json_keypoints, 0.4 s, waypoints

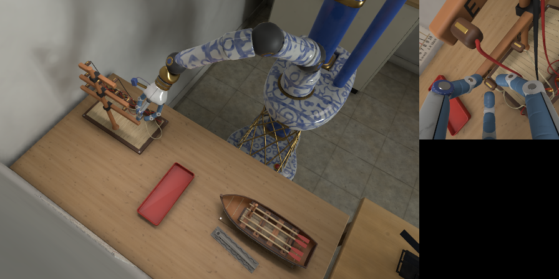R 562 -430 179, 63 -24 -74, -78 -17 -61, 25, tips 0 -21 147, 18 10 147, -18 11 146. Base. Camera 964 77 1152, -42 -21 -88, -54 84 6
{"arm": {"points": [486.1, -401.3, 268.0, 579.2, -425.9, 193.0, 544.2, -433.6, 165.6], "thumb": [0.0, -20.7, 146.9], "index": [17.6, 10.3, 146.6], "middle": [-17.6, 10.6, 146.5]}, "base": [0.0, 0.0, 0.000]}

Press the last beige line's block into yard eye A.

{"arm": {"points": [452.0, -404.5, 259.0, 552.7, -426.6, 193.8, 521.2, -433.9, 162.8], "thumb": [0.0, -19.7, 147.0], "index": [17.9, 11.0, 146.9], "middle": [-18.0, 10.7, 146.7]}}
